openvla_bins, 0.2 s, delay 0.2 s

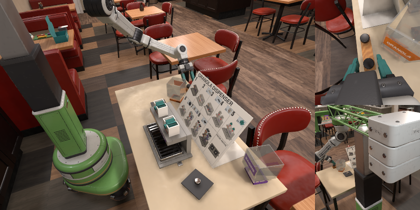R 222 -165 1285, 27 96 0, -94 27 -20, 54. Base. Camera 1549, -9 -77 -63

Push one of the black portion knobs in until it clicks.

129 134 133 128 127 127 67 128 128 128
